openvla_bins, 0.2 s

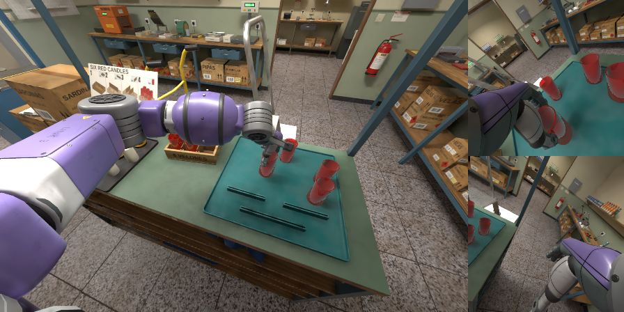R 503 142 143, 0 70 72, 55 -60 58, 96, tips 15 -12 123, 21 106 124, 4 106 125, -13 107 122. L 123 4 543, 0 70 72, -56 59 -58, 47, tips 15 -14 124, 24 -76 125, 6 -76 125, -10 -41 59. Base. Camera 508, 0 -70 -72

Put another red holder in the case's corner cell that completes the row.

128 128 128 128 128 128 255 128 128 128 128 128 128 128 128 128 128 128 128 101 109 126 129 131 131 86 128 128 128 128 128 128 128 128 128 128 128 127 128 128 128
